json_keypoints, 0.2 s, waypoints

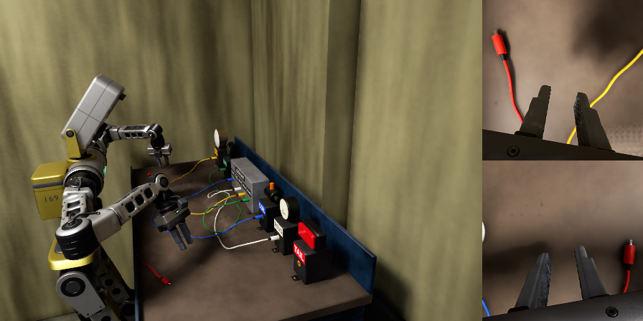R 351 -383 89, 30 -27 -91, -68 -73 -1, 28. L 360 425 90, 14 34 -93, 93 -36 1, 28. Base. Camera 253 -1379 699, 27 91 -33, 95 -30 -4
{"right": {"points": [314.5, -350.2, 198.4, 367.1, -365.4, 88.9, 334.2, -400.4, 88.6]}, "left": {"points": [343.2, 384.8, 201.6, 382.1, 416.4, 90.0, 337.2, 433.8, 89.6]}, "base": [0.0, 0.0, 0.000]}

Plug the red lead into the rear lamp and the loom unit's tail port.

{"right": {"points": [283.3, -366.5, 190.1, 332.7, -386.7, 80.0, 296.7, -418.4, 80.1]}, "left": {"points": [316.9, 417.7, 194.0, 348.8, 455.0, 81.9, 301.6, 464.7, 82.0]}}
